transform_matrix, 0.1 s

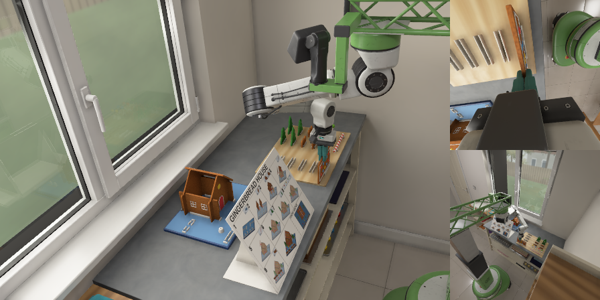R 524 -154 107, 0 0 -100, -100 -1 0, 6. Base. Camera 130 1259 1052, 45 -73 -52, -88 -46 -11
matrix: 0.011 -1.000 0.002 0.524 -1.000 -0.011 0.002 -0.154 -0.002 -0.002 -1.000 0.107; gripper: 0.006
base: 0.000 0.000 0.000

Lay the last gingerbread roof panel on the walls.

matrix: 0.011 -1.000 0.004 0.523 -1.000 -0.011 0.002 -0.154 -0.002 -0.004 -1.000 0.107; gripper: 0.000
